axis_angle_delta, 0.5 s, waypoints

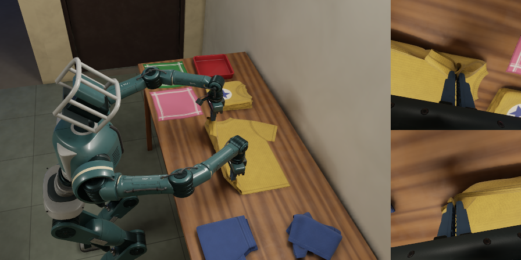R 612 -182 83, 1 0 -100, 1 100 0, 4. L 610 132 151, 0 1 -100, 0 100 1, 5. Base. Camera 127 -1098 1384, 22 67 -71, 96 -26 5

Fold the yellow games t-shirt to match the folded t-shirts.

right position: -2.6 0.0 -0.1; rotation: 0.20 0.98 -0.04 0.5; gripper: 0.6
left position: -2.7 0.1 0.1; rotation: 0.07 0.99 0.10 0.4; gripper: 0.7
base: 2.4 -0.1 0.0
